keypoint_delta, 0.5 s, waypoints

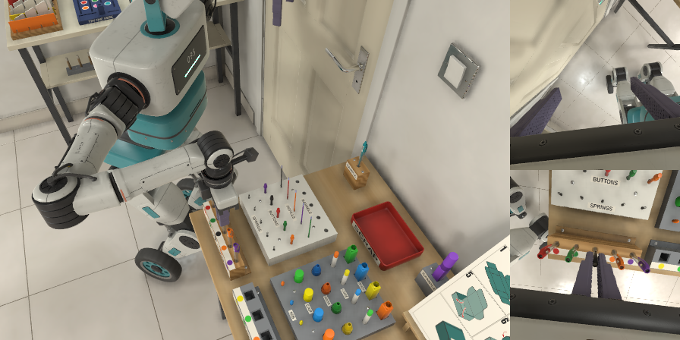R -80 903 564, 0 100 0, 38 0 -93, 9. L 87 703 1181, 0 100 0, -32 0 -95, 128. Base. Camera 988, 0 78 62, 100 0 0

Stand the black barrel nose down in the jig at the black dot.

R501500500491499517505499483 L500500500 B500500500
